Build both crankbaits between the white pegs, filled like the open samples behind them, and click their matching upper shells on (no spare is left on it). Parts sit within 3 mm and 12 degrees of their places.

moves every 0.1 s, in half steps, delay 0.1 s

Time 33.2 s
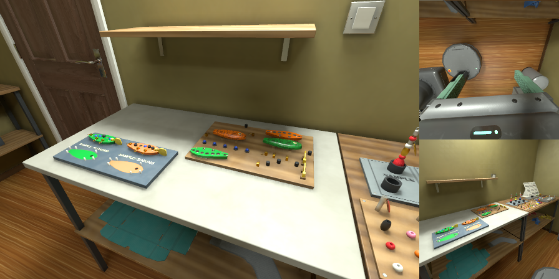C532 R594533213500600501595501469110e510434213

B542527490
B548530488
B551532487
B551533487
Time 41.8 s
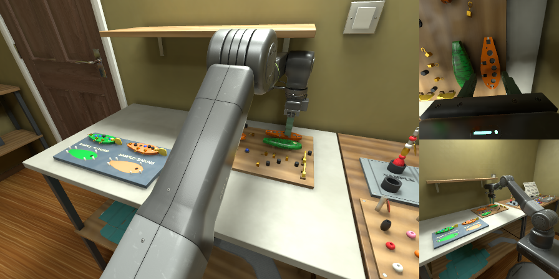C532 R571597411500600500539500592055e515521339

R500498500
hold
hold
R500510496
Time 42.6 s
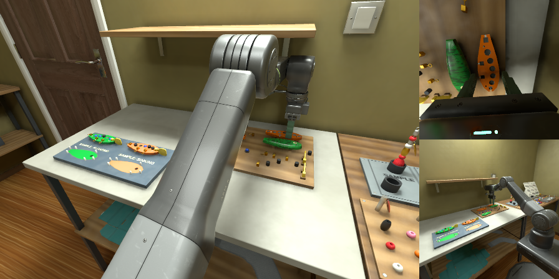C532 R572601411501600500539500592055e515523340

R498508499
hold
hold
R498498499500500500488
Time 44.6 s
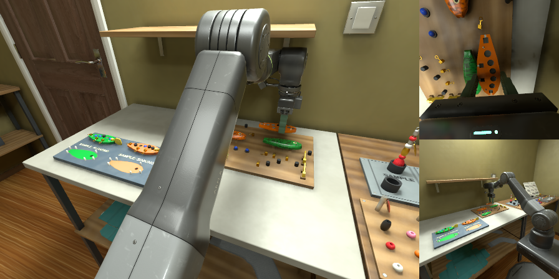C532 R558593407501600500539499592046e504507332

R371496462
R371498462
R369496464
R369496464
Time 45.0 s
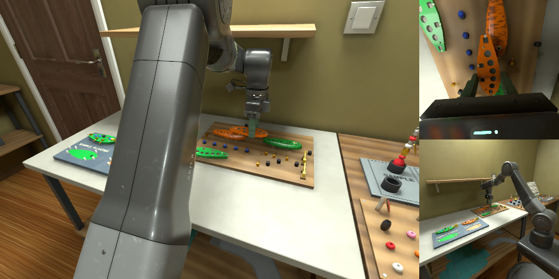C532 R530592399501600500539499592046e489493323

R371496462
R371496462
R372498463
R372498463
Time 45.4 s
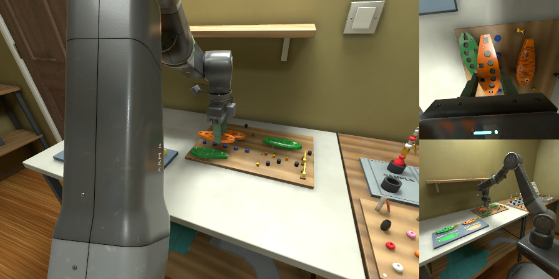C532 R501592391501600500539499592046e475485314

R371496462
R369496464
R371498462
R372498463
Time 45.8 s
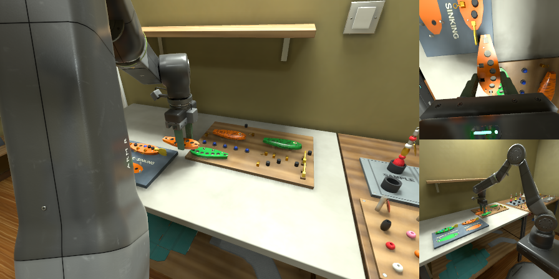C532 R472591383501600500540499592046e464481305

R372498463
R378502465
R390510469
R418518477
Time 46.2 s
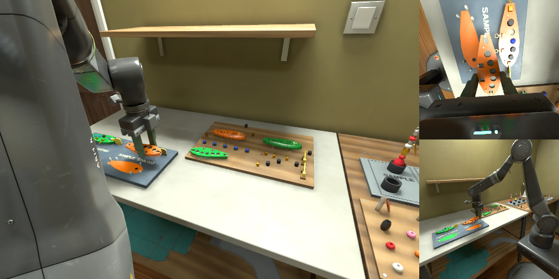C532 R445592376501600500539499592046e454480300

R448522485
R476518492
R492512497
hold
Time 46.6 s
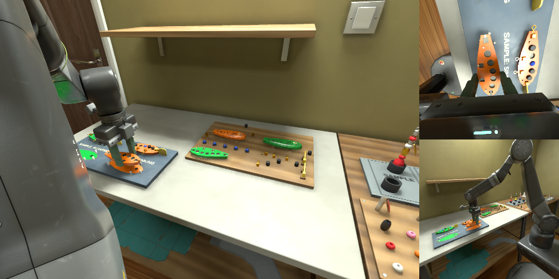C532 R434596373501600500540500592046e451481301

hold
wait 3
R504500498
hold
R504498498
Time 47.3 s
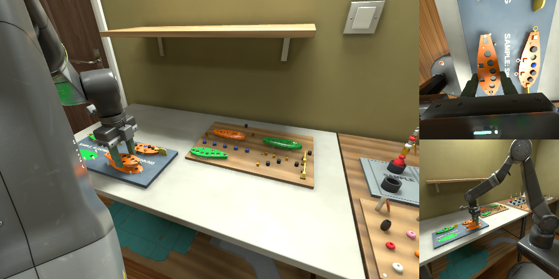C532 R435597373501600500539500592046e451481302

hold
hold
R503504499
R502510501
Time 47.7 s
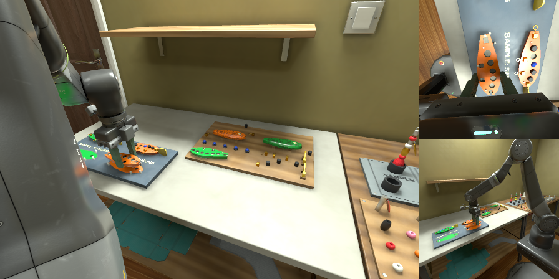C532 R435597373501600500539500592046e451481302

R502514501
R501512498
R501510498
R501510498
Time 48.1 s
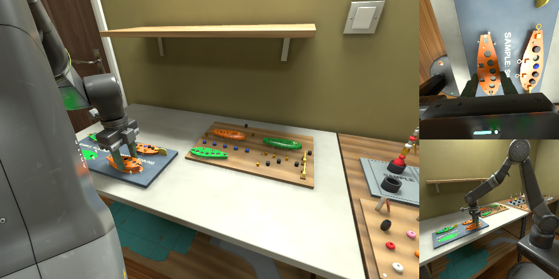C532 R435600373501600500539500592046e450482304

R502508497
R502504497
R501502498
hold
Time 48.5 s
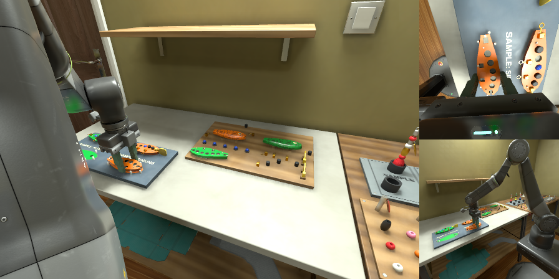C532 R435602373501600500539500592046e449483304

hold
R501498498502500501510
hold
hold
hold
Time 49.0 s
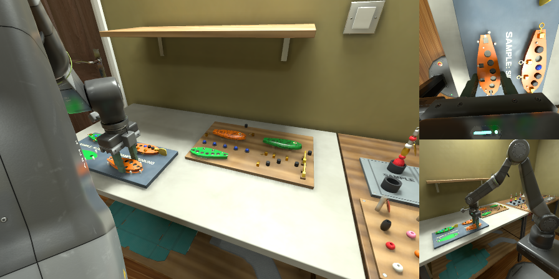C532 R435602373500600501539499592048e450483304

hold
hold
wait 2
R501484498
R506470499500500500467
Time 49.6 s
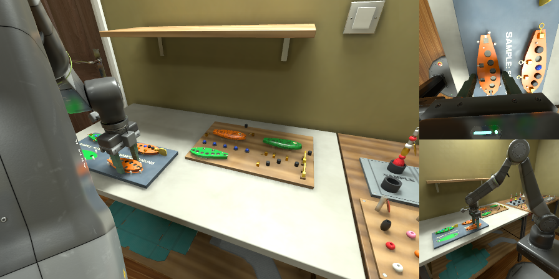C532 R435601373500600500539499592056e450482303

R524466499
R550470498
R584478498500502500500
R610486497500504500500
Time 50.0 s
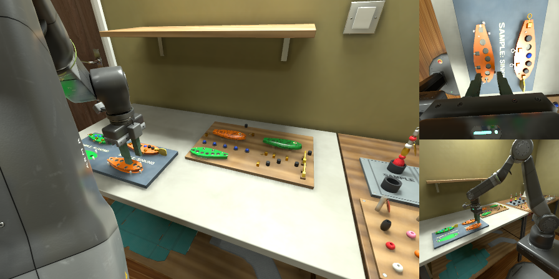C532 R445594373500600501540499592023e456480300

R624492497500504500500
R629496497500504500500
R630498496498504499500
R630500496499504497500
